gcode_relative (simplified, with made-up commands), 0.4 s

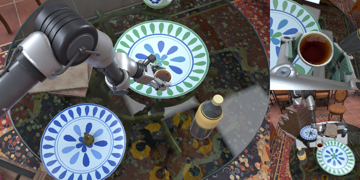R 912 -441 162, 41 -62 -67, -83 -55 0, 71. Camera 327 -534 1104, 46 17 -87, 34 -94 -1

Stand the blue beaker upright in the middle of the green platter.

G91 G1 X49.7 Y15.4 Z0.3 A-0.2 B-0.1 C4.5 S63.4
